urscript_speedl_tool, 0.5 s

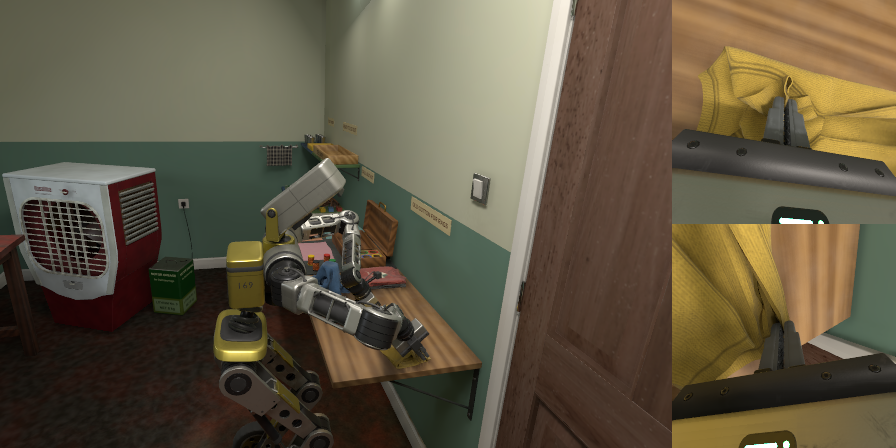R 303 800 1122, 58 79 20, 75 -61 25, 4. L 191 793 1362, 59 79 17, 27 0 -96, 4. Base. Camera 1570, 1 31 95, 100 -3 0

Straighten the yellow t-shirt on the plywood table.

speedl(in_tool([0.000, 0.011, -0.004, 0.15, 0.01, 0.00]), a=5) # right
rq_move(255) # right
speedl(in_tool([0.005, 0.002, -0.006, 0.00, -0.10, -0.01]), a=5) # left
rq_move(223) # left
set_base([0.000, 0.000, 0.000])
